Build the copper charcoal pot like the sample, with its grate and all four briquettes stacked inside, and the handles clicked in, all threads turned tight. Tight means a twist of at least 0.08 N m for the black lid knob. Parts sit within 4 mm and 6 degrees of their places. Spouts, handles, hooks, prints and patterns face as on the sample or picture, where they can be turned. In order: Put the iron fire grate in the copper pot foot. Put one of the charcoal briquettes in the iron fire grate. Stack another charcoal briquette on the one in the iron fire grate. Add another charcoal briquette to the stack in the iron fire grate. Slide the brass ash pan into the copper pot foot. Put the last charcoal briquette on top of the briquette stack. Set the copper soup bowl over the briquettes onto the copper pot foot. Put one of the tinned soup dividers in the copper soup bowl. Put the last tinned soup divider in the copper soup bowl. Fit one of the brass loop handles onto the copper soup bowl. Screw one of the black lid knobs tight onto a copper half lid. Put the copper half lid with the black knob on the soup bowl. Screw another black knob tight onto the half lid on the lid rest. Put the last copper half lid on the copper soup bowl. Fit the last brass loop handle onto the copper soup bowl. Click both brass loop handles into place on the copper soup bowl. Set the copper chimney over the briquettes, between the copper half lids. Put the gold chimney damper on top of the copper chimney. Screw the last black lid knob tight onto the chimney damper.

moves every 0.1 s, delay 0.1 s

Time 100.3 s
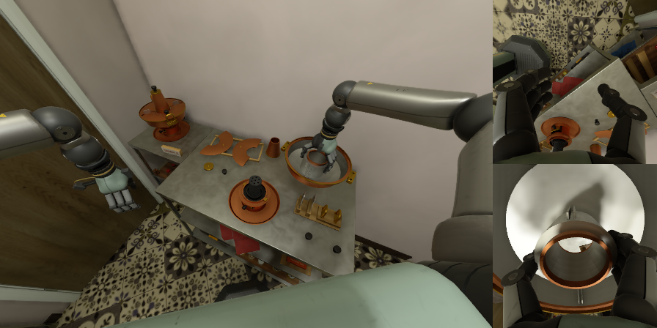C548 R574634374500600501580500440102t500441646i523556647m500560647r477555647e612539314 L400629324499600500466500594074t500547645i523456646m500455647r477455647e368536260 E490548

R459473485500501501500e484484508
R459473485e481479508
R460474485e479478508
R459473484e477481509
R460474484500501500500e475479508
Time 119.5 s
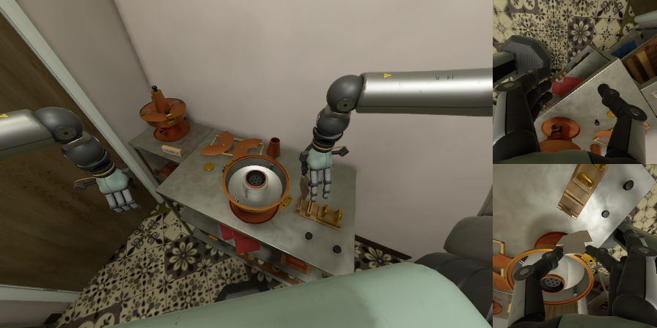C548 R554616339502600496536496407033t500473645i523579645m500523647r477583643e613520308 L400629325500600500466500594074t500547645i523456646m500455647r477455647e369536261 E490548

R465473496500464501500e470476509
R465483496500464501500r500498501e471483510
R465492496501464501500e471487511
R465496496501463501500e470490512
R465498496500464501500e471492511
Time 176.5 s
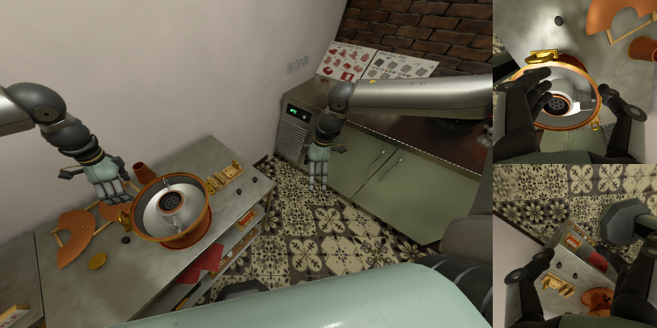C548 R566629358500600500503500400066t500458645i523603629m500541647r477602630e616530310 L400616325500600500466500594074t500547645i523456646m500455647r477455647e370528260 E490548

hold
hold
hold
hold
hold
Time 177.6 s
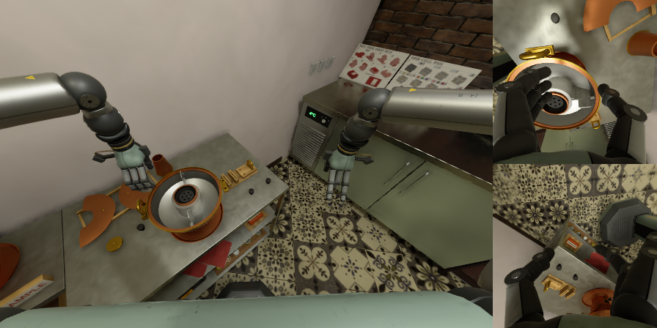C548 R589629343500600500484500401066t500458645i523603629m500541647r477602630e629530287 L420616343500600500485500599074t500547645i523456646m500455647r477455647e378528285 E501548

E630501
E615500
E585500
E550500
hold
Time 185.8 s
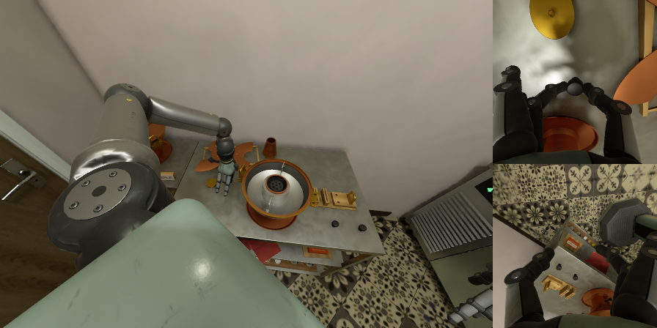C548 R642629259500600500422500437066t500458645i523603629m500541647r477602630e635530191 L480668377500600500529500596021t500521645i523415643m500482646r477413641e422556350 E543549

L481492539500465501500i500500499
L482492539500465501500i500501500
L482491539501465500500i500503501
L481491539501465500500i500505502
L481491540501465501500
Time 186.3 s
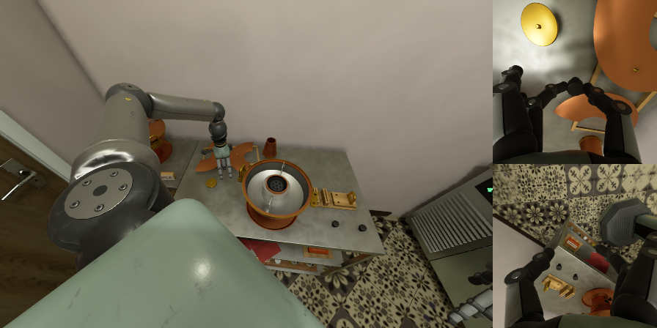C549 R642629259500600500422500437066t500458645i523603629m500541647r477602630e635530190 L471664396500600499470501595021t500521645i523417643m500482646r477413641e424556351 E543549

L482491538501466501500i500504502
L483492536501468500500e521501509
L485493530500472500500
L489494524501478500500
L492502514501487501500
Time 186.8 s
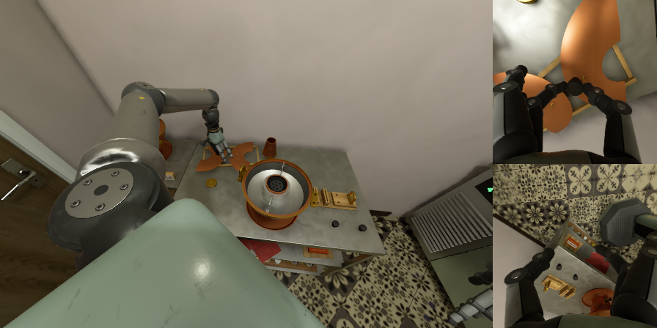C549 R642629259500600500422500437066t500458645i523603629m500541647r477602630e635530190 L461660416501600499420501560021t500521645i523422645m500482646r477413641e433557354 E543549

L496507505501495501500
L499506500500498500500
L500501499
hold
hold
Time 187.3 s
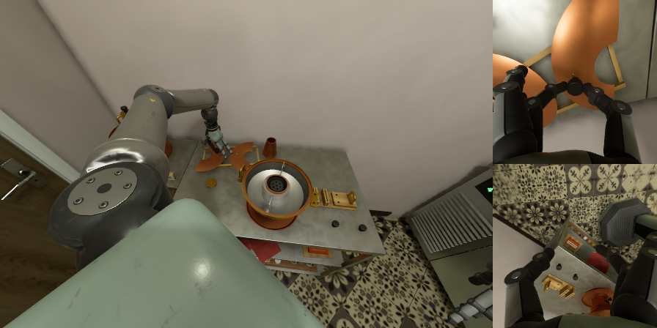C549 R642629259500600500422500437066t500458645i523603629m500541647r477602630e635530190 L459662420500600499413501549021t500521644i523422645m500482646r477413641e437559356 E543549

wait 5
L500499498
L500501498
L500503497
L501504497500500501500
L501504497
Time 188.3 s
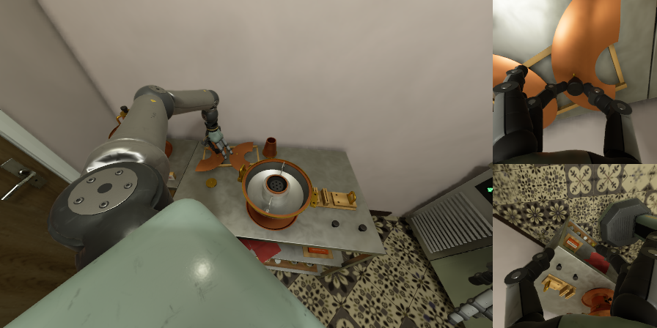C549 R642629259500600500422500437066t500458645i523603629m500541647r477602630e635530190 L459664419500600499413500549021t500521645i523422645m500482646r477413641e437560356 E543549

L501504497
L500504498
L500504498
L500504498
L500503498
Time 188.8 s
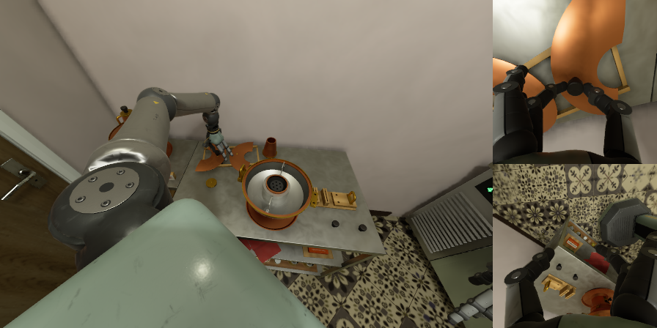C549 R642629259500600500422500437066t500458645i523603629m500541647r477602630e635530190 L460667419499600499413500549021t500521644i523422645m500482646r477413641e438561356 E543549

L499503499
L499503499
L500504498
L500502498500500500500
L500498498
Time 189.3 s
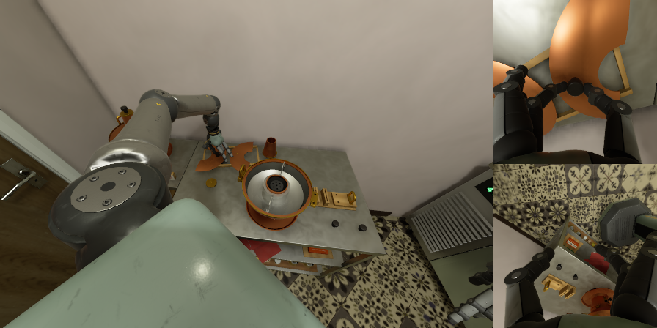C549 R642629259500600500422500437066t500458645i523603629m500541647r477602630e635530190 L459669419500600499413500549021t500521645i523422645m500482646r477413641e439562356 E543549

hold
L500499499
hold
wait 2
L500501499
L500502499500502500500
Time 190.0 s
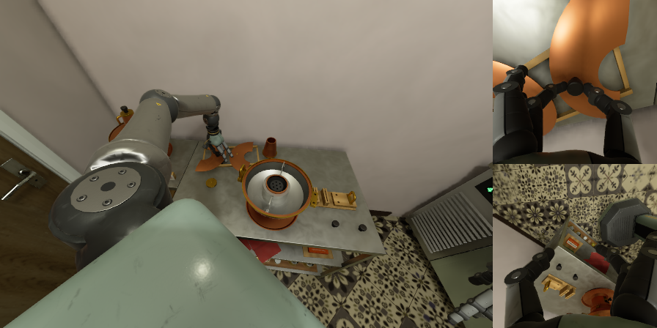C549 R642629259500600500422500437066t500458645i523603629m500541647r477602630e635530190 L459669419500600499413500549021t500521645i523422645m500482646r477413641e439562356 E543549

L500502499500513500500
L500502499500526500500
L500502499499539500500
L500502499499548500500
L500502499500552500500
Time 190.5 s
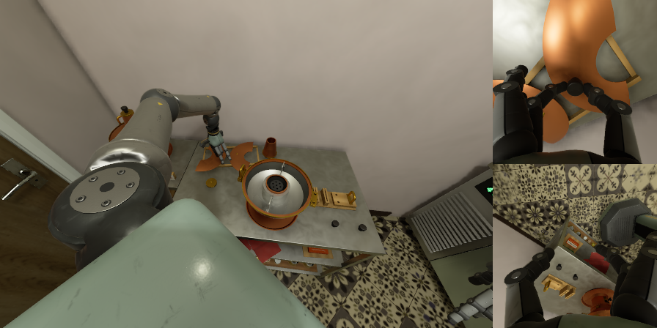C548 R642629259500600500422500437066t500458645i523603629m500541647r477602630e635530191 L459669419500600499435501576021t500521644i523422645m500482646r477413641e440562357 E543549

L500501499500552499500
L500501499499552500500e505502501
L500502499499553500500
L501502499499553500500e505502500
L501501499499553500500e504504499
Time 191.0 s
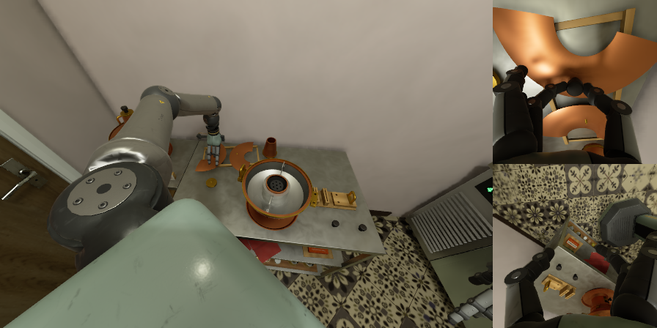C548 R642629259500600500422500437066t500458645i523603629m500541647r477602630e635530191 L459669419499600499534501594021t500520644i523422645m500482646r477413641e441560357 E543549

L501501499499553499500
L500502498499553499500e503501500
L500501498500553499500
L500501498500552500500e502502501
L501501498499553500500
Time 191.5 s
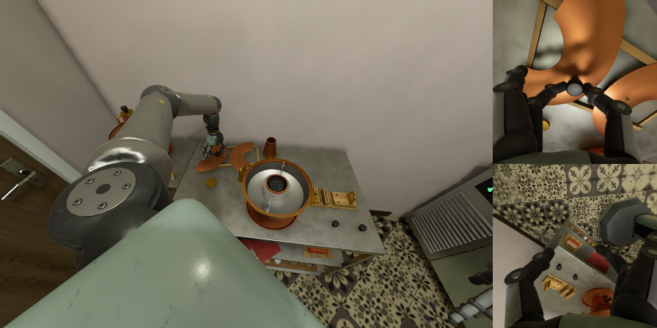C548 R642629259500600500422500437066t500458645i523603629m500541647r477602630e635530191 L459669419499600499597501525021t500520644i523422645m500481646r477413641e441560357 E543549

L501501498499550499500
L501501498499544499500
L500501498500534500500
L500501498500520500500
hold
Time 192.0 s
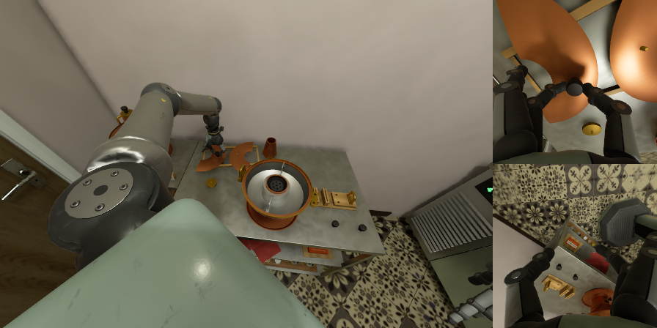C549 R642629259500600500422500437066t500458645i523603629m500541647r477602630e635530191 L459669419499600499589500455021t500520644i523422645m500481646r477413641e441558357 E543549

hold
L501499498t500489497m500518494r500499499
L501498498500499500500t500496499m500506498
L500498498500488500500t500501500m500500499r500499500
L500498498500474500500m500499500r500498499
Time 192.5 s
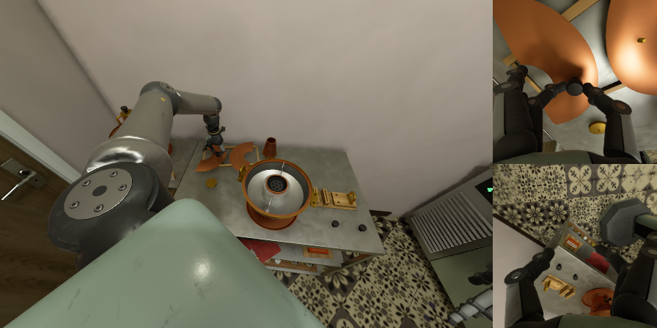C549 R642629259500600500422500437066t500458645i523603629m500541647r477602630e635530190 L460669419499600499587500451022t500520645i523422645m500480647r477415643e441558357 E543549

L499499498500460500500t500501500
L499499498501451500500t500501500m500499500
L499499498501448500500t500503500m500498500
L500499498501447500500t500507500i500492496m500494500r500495497
L500499499501448501500t500508500i500485491m500495500r500493495
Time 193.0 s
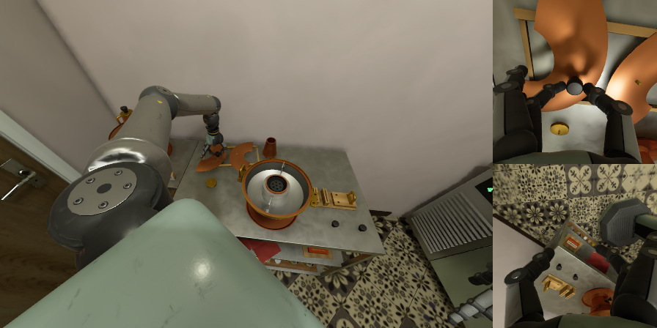C549 R642629259500600500422500437066t500458645i523603629m500541647r477602630e635530190 L459669419500600499598501521026t500522645i523422645m500478647r477412641e439561356 E543549

L500499499500448501500t500505500i500484491r500489491
L500499498500447500500t500502500i500485490r500491493
L500499498501447500500i500488492
L500498498501448501500i500492494r500496497
L500498498501447501500r500496497
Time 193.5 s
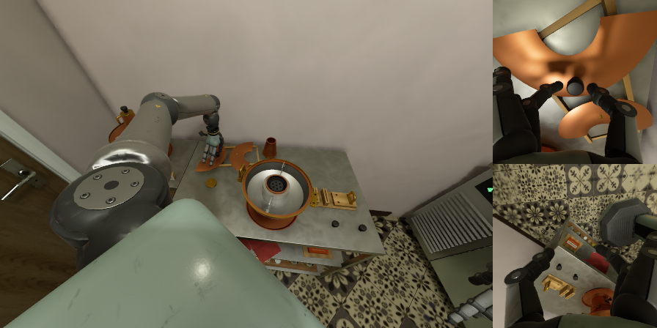C549 R642629259500600500422500437066t500458645i523603629m500541647r477602630e635530190 L460669419500600499527501596037t500529645i523400632m500474647r477405635e439565355 E543549

L500499499501448500500i500498498r500496497e503504500
L500499499501447500500r500496496
L501498499501447500500r500496496
L500499498501447500500
L499499498501447500500r500498498
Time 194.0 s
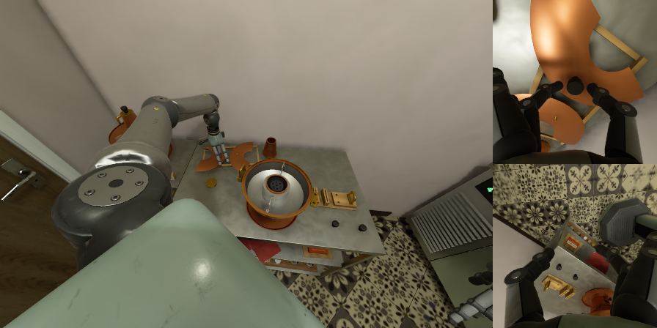C549 R642629259500600500422500437066t500458645i523603629m500541647r477602630e635530190 L460669419500600499434500575037t500529645i523398629m500473647r477402633e438568355 E543549

L499499499500448500500r500495496
L500499499500448500500
L501499499501447501500
L500499498501447501500
L500498498501447500500r500498498
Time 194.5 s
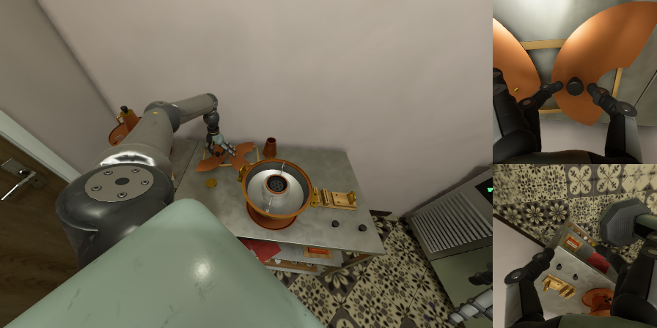C549 R642629259500600500422500437066t500458645i523603629m500541647r477602630e635530190 L460669419499600499400499497037t500529645i523397629m500473647r477399631e439571355 E543549

L500498498501448500500
L499499498501447500500
L500499499501447500500r500498498e505503501
L500499499501448500500r500497497
L500498499501447501500
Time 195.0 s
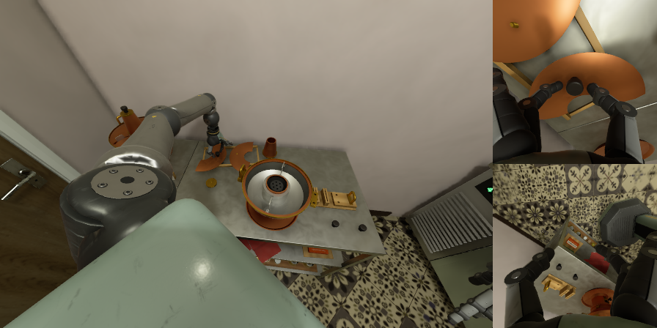C549 R642629259500600500422500437066t500458645i523603629m500541647r477602630e635530190 L460669419500600499448499415037t500529645i523397629m500473647r477400631e439573354 E543549

L499499498501448501500
L499499498501456500500
L499499498501466500500
L500499498500481500500
hold
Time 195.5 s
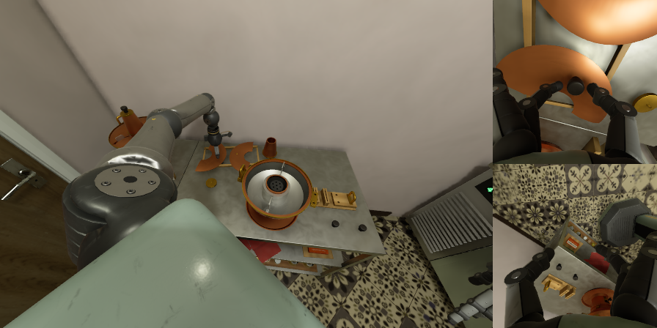C549 R642629259500600500422500437066t500458645i523603629m500541647r477602630e635530190 L460669419499600499533499406037t500529645i523397629m500473647r477399631e439576353 E543549

hold
L500498498500500500500
hold
Lt500499500m500502500r500498498
Lt500495500m500506500
L500499499t500492500m500509500
Lt500489500m500511500
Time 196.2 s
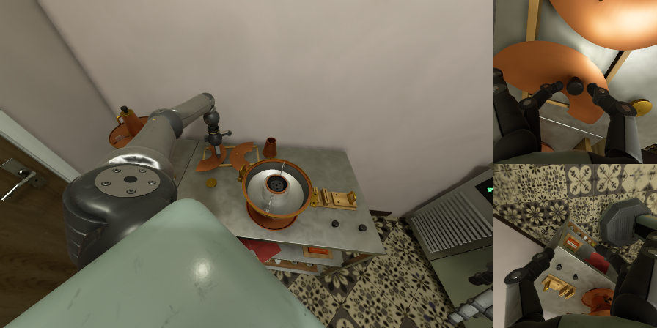C549 R642629259500600500422500437066t500458645i523603629m500541647r477602630e635530190 L460669419499600498535499406032t500527645i523397629m500476647r477400632e440576354 E543549

Lt500488500m500506500
L500500498t500499500m500502499
L500501499501502500500t500495498i500502502m500511496r500499499
L500502499500513500500t500491495i500506505m500520491r500502502
L500501499500527500500t500486494m500524489r500505504
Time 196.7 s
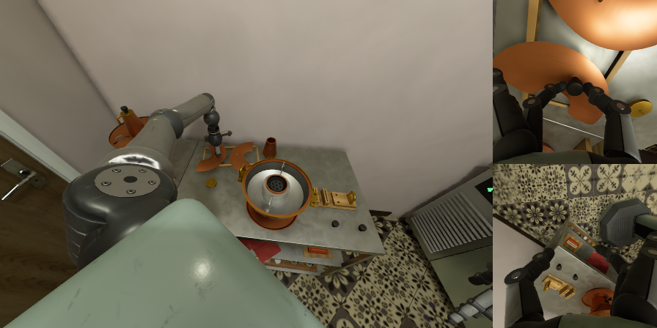C548 R642629259500600500422500437066t500458645i523603629m500541647r477602630e635530191 L460669420499600499531499405022t500522645i523398630m500481647r477401632e440576354 E543549

L500501499499540500500i500506505m500522490r500507505
L500500498499548499500t500485495i500506505m500522491r500507505
L500500498499552499500i500506505r500507505
L500500498500553499500i500507505r500507504
L500500498500553500500e501493503
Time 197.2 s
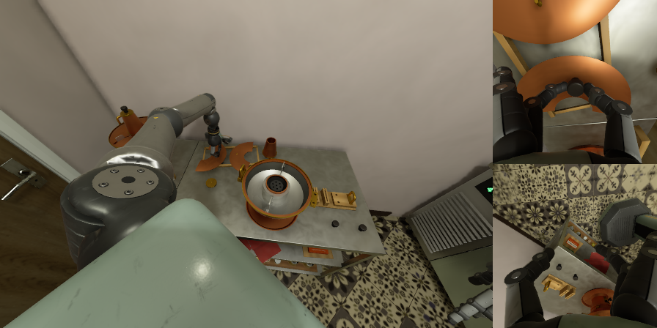C549 R642629259500600500422500437066t500458645i523603629m500541647r477602630e635530190 L460669420500600498462498408021t500521645i523406636m500483646r477409638e440574354 E543549

L500500498499553500500
L500500498499553500500i500503502r500505503
L500500498499552500500i500503502r500506503
L500500499499553500500
L500500499499553499500
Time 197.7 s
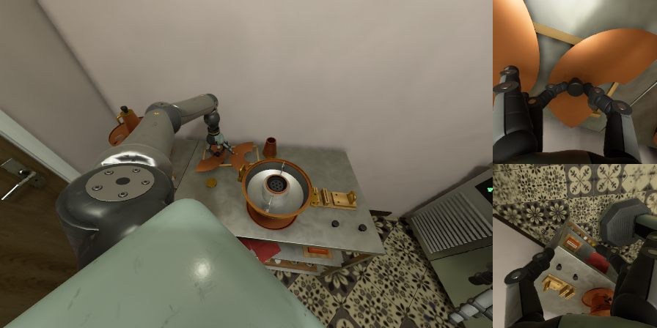C549 R642629259500600500422500437066t500458645i523603629m500541647r477602630e635530190 L460669419499600499402499481021t500521645i523412641m500482646r477417643e439571355 E543549

L500500499499553499500r500503501
L500500499500553499500
L500500499500553500500
L500500498500552500500
L500500499499553500500
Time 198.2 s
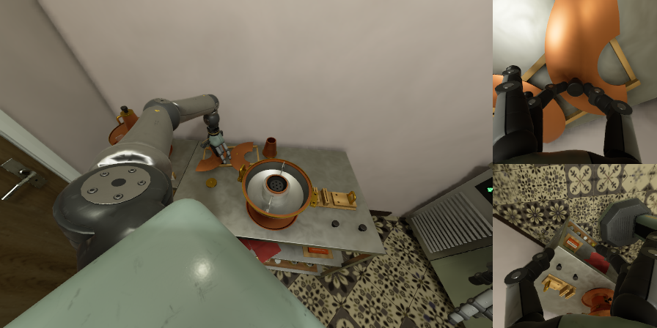C549 R642629259500600500422500437066t500458645i523603629m500541647r477602630e635530190 L460669419499600499430500572021t500521645i523414642m500482646r477422645e439568355 E543549

L500500499499553500500
L500499499499553499500e505492501
L500499499499553499500
L500500499500553500500
L501500498500552500500
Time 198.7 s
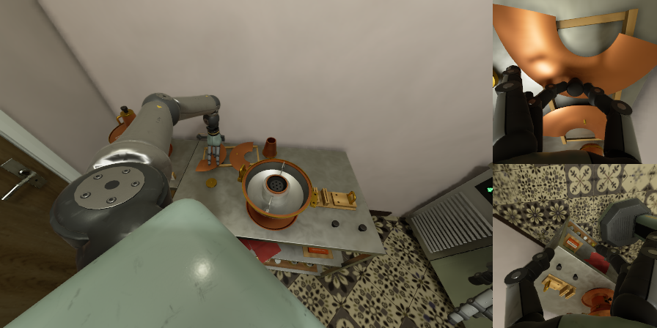C549 R642629259500600500422500437066t500458645i523603629m500541647r477602630e635530190 L460669419499600498531502595021t500521644i523414642m500482646r477422645e440564356 E543549

L501499498499553499500
L501499499499553499500
L500500499500553500500
L500499499500553500500
L500499499499552500500
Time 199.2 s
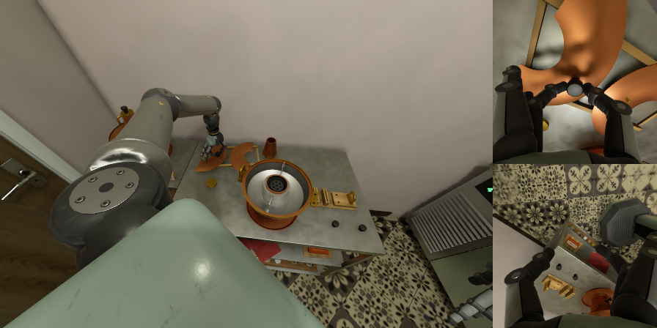C549 R642629259500600500422500437066t500458645i523603629m500541647r477602630e635530190 L460669419499600499594501535021t500521644i523414642m500482646r477422645e440561357 E543549

L500500499499552500500
L500499499500544499500
L500499499500534499500
L500500499500519500500
hold
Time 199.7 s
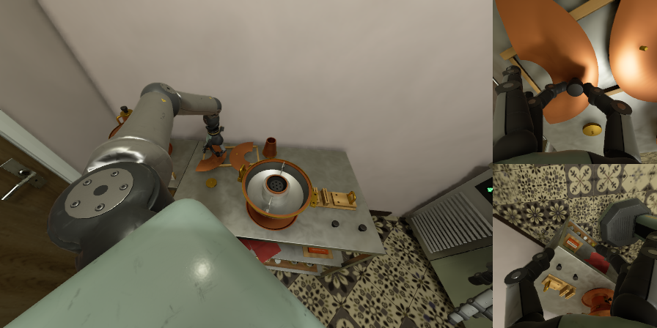C549 R642629259500600500422500437066t500458645i523603629m500541647r477602630e635530190 L460669419500600499587500450021t500521644i523414642m500482646r477422645e442558357 E543549

hold
L500498499t500489496m500518493
L500496499500498500500t500496499m500506498
L500496499500487500500t500501500m500499500
L500497498501473500500
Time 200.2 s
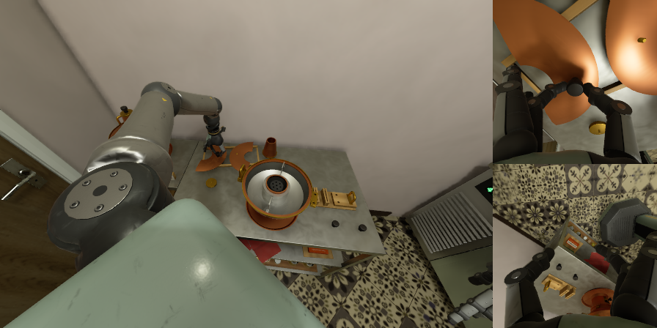C549 R642629259500600500422500437066t500458645i523603629m500541647r477602630e635530190 L460669419499600499586500449022t500521645i523414642m500482647r477422645e442558357 E543549

L499498498501460500500t500501500
L499498498501452500500t500501500m500500499
L499498498500449501500t500503500m500498500
L499499498500447501500t500507500i500495496m500493500r500492496
L500499498501447500500t500507499i500492494r500484491
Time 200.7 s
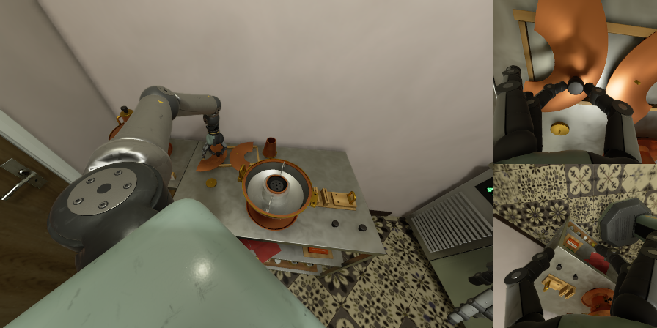C549 R642629259500600500422500437066t500458645i523603629m500541647r477602630e635530190 L460668419499600498596501530027t500524645i523414642m500479646r477422645e441562357 E543549

L500499498501447500500t500504500i500491493m500495500r500483490
L500499498501447500500t500501500i500488491r500484489
L500499498501448501500
L500499499501448501500i500493494r500493494
L501499499501447500500r500496497
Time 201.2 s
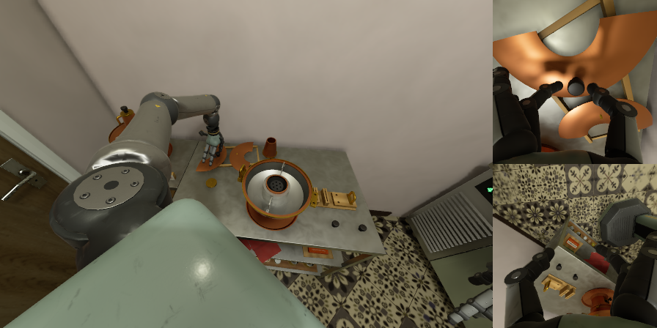C549 R642629259500600500422500437066t500458645i523603629m500541647r477602630e635530190 L460669419499600499528501596038t500529645i523400632m500473647r477401632e439565356 E543549

L500499499501447500500i500498498r500497498
L499498498500447500500
L500498498500447500500
L500499498501448501500
L500499499501447501500
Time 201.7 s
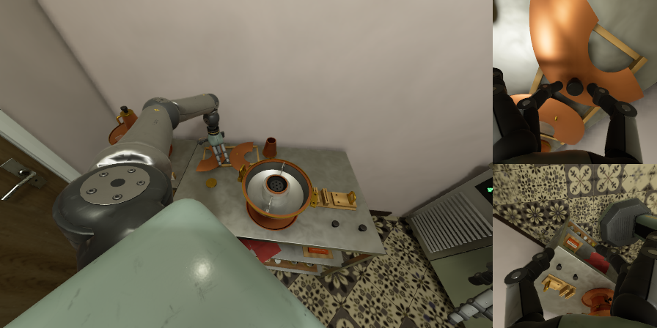C549 R642629259500600500422500437066t500458645i523603629m500541647r477602630e635530190 L460669419500600499435501576038t500528645i523398629m500473647r477397629e439569355 E543549

L500499499501447500500
L501499499501448500500
L500499498501447500500
L500499498501448500500e503502501
L499498499501448500500
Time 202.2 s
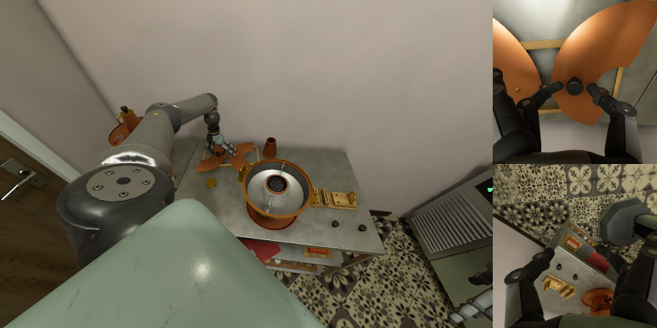C549 R642629259500600500422500437066t500458645i523603629m500541647r477602630e635530190 L460669419500600499401500488038t500528645i523398629m500473647r477398629e439571354 E543549

L500498499501447500500
L500499498501447501500
L500499498500447501500
L499499499501447500500
L499499498501447500500
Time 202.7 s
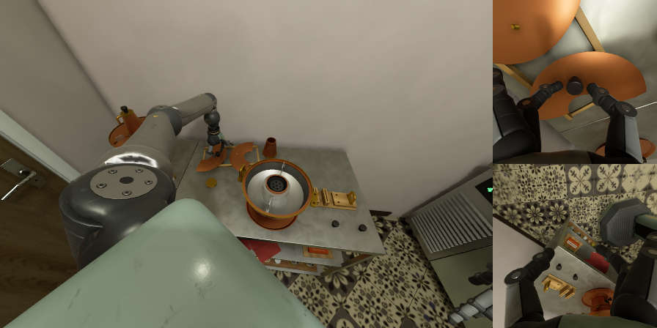C549 R642629259500600500422500437066t500458645i523603629m500541647r477602630e635530190 L460669419499600498455498411038t500528645i523398629m500473647r477398629e440574354 E543549

L499498498501449500500
L500498498501457500500
L500499498501467500500
L500499498500481500500
L500499498500494500500
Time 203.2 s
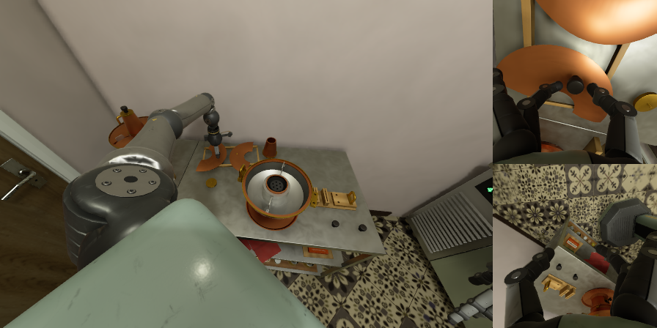C549 R642629259500600500422500437066t500458645i523603629m500541647r477602630e635530190 L460669419500600499528499404038t500528645i523398629m500473647r477398629e439576353 E543549

hold
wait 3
L500498498
hold
hold
L499499498
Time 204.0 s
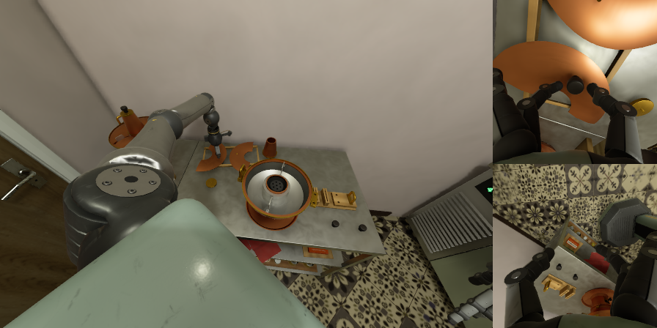C549 R642629259500600500422500437066t500458645i523603629m500541647r477602630e635530190 L460669419500600499533499406038t500528645i523398629m500473647r477398629e439576353 E543549

hold
hold
L502499499t500497500m500503500
Lt500493500m500507500
L502499499t500490500m500510500
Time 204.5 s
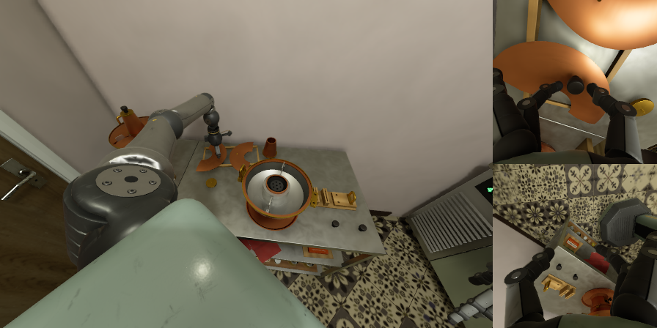C549 R642629259500600500422500437066t500458645i523603629m500541647r477602630e635530190 L460669419500600499533499406033t500526645i523398629m500475647r477398629e440576354 E543549

Lt500488500m500512500
L500501498t500498499m500503499
L499502498500502500500t500495498i500503503m500509496r500502501
L499502498500513500500t500490495i500505504m500518492r500505504
L499501499500526500500t500487495i500506505m500521491r500506505
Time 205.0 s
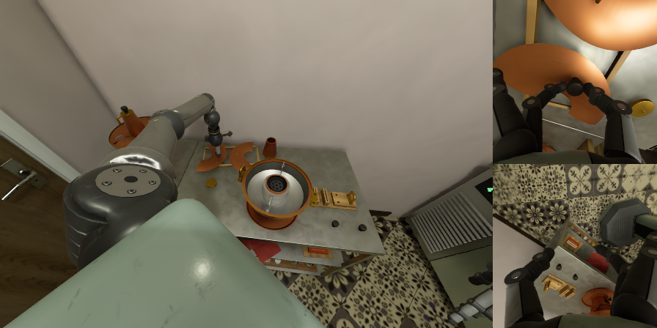C548 R642629259500600500422500437066t500458645i523603629m500541647r477602630e635530190 L460669420500600499530499405023t500521645i523398630m500481646r477399631e441576354 E543549

L499501499500539500500i500506505r500506505
L500500498499549500500t500486495i500506505m500521492r500506505
L500500498499553500500i500507505r500507505
L500500499499553500500i500507505r500507505
L500500499499553499500i500507504r500507504e504492502
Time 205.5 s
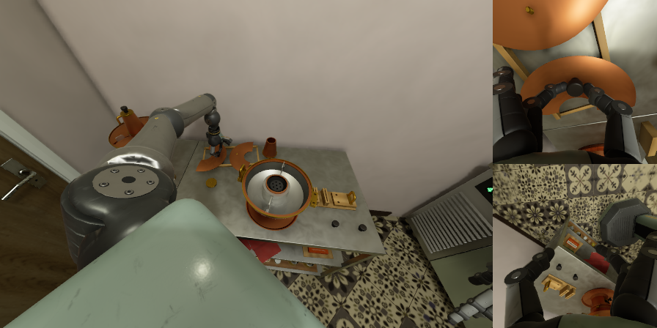C549 R642629259500600500422500437066t500458645i523603629m500541647r477602630e635530190 L460669420499600499451499413021t500521644i523408637m500482646r477408638e441575354 E543549

L500500498499553499500i500507504r500506504
L500500498500553500500i500507504r500505503
L500500498500553500500i500507504r500505503
L500500499499553499500i500506503r500503501
L500500499499553500500
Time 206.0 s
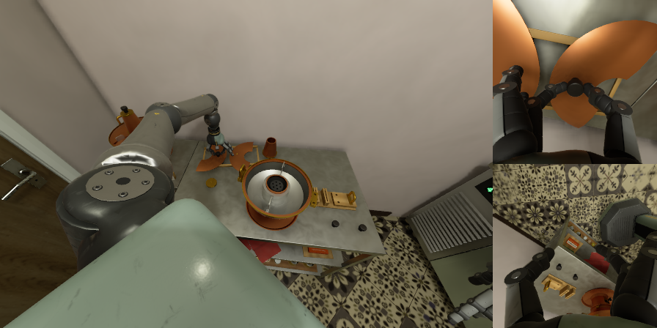C549 R642629259500600500422500437066t500458645i523603629m500541647r477602630e635530190 L461669419500600499400500503021t500521644i523419644m500482646r477417643e440571355 E543549

L500500498499552500500i500503501r500502501
L500500499499552500500i500502501r500504502
L500500499499553499500
L500500498500553499500
L500500498500553500500
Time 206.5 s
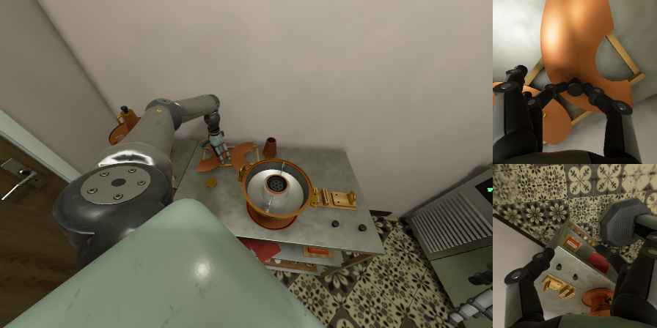C549 R642629259500600500422500437066t500458645i523603629m500541647r477602630e635530190 L460669419500600498439501579021t500521644i523422645m500482646r477421645e440569356 E543549

L500500498499553500500
L500500499499553500500
L500500498499553499500
L500500498499553499500
L500500498500553500500
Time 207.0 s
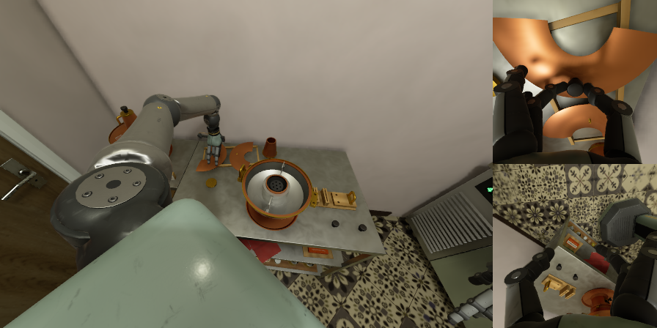C549 R642629259500600500422500437066t500458645i523603629m500541647r477602630e635530190 L460669419500600499542501591021t500521644i523422645m500482646r477421645e440565356 E543549

L500500498500553500500e505492504
L500500499499553500500
L500500499499553500500
L500500498499553499500
L500500498499552499500
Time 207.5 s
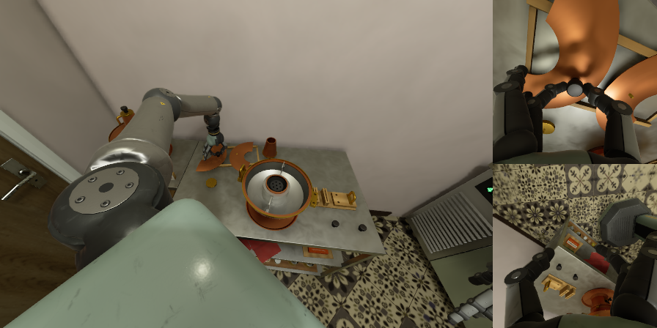C549 R642629259500600500422500437066t500458645i523603629m500541647r477602630e635530190 L460670420499600499597501524021t500521644i523422645m500482646r477421645e441562357 E543549

L500500498500551500500
L500499498500544500500
L500499498500534500500
L500500499500519500500
hold
